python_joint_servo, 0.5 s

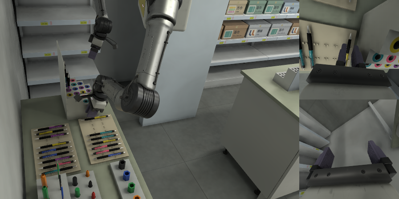R joints 64 48 -125 128 19 -71 114, 303 -220 143, 31 -4 -95, 13 99 0, 94. L joints 17 48 -77 114 6 -66 -85, 300 209 54, 36 -1 -93, 26 -96 11, 17. Torso joints 567. Base. Camera 249 1186 871, -17 -79 -59, -98 12 12
right.servo_j([1.122, 0.836, -2.185, 2.239, 0.339, -1.233, 1.987])
right.gripper.move(0.094)
left.servo_j([0.298, 0.830, -1.350, 1.984, 0.106, -1.151, -1.479])
left.gripper.move(0.017)
torso.move(0.567)
base.move(0.000, 0.000, 0.000)

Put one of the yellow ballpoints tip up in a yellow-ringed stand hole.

left.servo_j([0.286, 0.792, -1.358, 1.899, 0.081, -1.100, -1.473])
